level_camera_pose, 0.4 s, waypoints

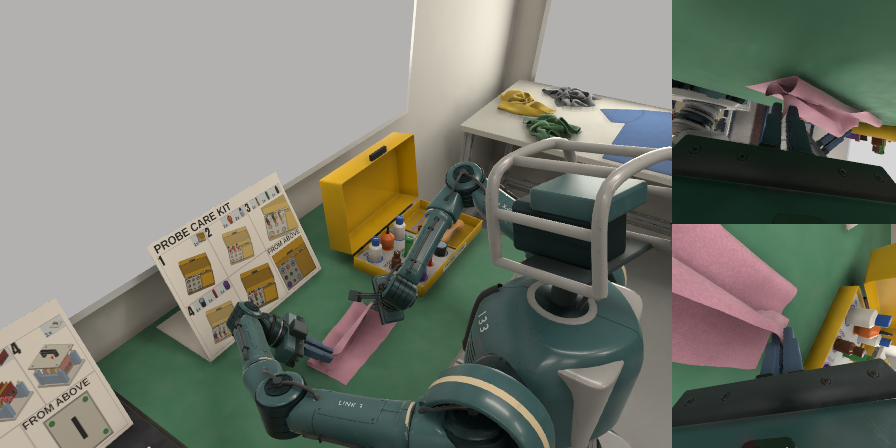R 109 919 1010, -14 75 65, -22 -66 72, 2. L -19 919 842, 84 55 3, -3 -1 100, 8. Base. Camera 1753, 0 56 83, 100 0 0
R527730503486575565478434572002 L495730460584555503497499600008 B500500500

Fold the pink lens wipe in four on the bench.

R527730503487575565478434572000 L496730458582557505495499600024
